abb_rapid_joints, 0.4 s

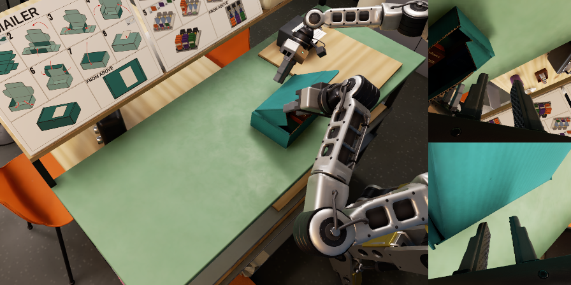R joints 86 18 -95 52 132 -60 22, 588 -2 78, 1 71 -71, 2 71 71, 26. L joints 92 63 -68 135 71 -89 21, 427 203 224, 64 -8 -77, 59 68 43, 30. Torso joints 384. Base. Camera 183 797 925, 38 -44 -81, -76 -65 0
T_ROB_R: MoveAbsJ [85.5,17.7,-95.0,51.9,132.3,-60.0,21.7], vmax, fine, tool0;
T_ROB_R: g_MoveTo 26.2;
T_ROB_L: MoveAbsJ [91.7,62.8,-68.0,134.6,71.0,-88.6,21.3], vmax, fine, tool0;
T_ROB_L: g_MoveTo 30.2;
Set_torso [383.9];
Set_base [0.0,0.0,0.0];

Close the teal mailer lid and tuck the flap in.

T_ROB_R: MoveAbsJ [82.0,18.1,-96.6,53.5,132.0,-55.7,19.8], vmax, fine, tool0;
T_ROB_L: MoveAbsJ [96.9,49.8,-70.9,135.0,69.0,-98.4,16.1], vmax, fine, tool0;
Set_torso [386.5];
Set_base [0.1,0.0,0.0];
